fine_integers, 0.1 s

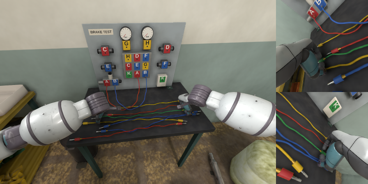R 750 -342 2, -1 -28 -96, 100 7 -3, 9, tips 24 37 133, 26 79 135, 9 55 92. L 707 232 2, -8 26 -96, -94 -33 -1, 9, tips 24 -37 133, 26 -80 135, 8 -54 93. Base. Head -3 38. Camera 254 -4 557, 79 -3 -62, -4 -100 0
74986,-34177,214,20031,21487,-3187,901,2407,3729,13338,2615,7876,13472,875,5463,9249,70679,23215,195,-24125,17052,3328,938,2426,-3714,13289,2602,-7956,13506,830,-5427,9280,0,0,0,-436,6647

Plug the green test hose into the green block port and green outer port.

74917,-34214,-135,20036,21511,-3275,1021,2396,3706,13299,2534,7996,13611,875,5477,9205,70621,22858,-4,-23480,17899,3349,931,2416,-3734,13286,2605,-7962,13593,879,-5370,9261,-8,-1,-3,-437,6642
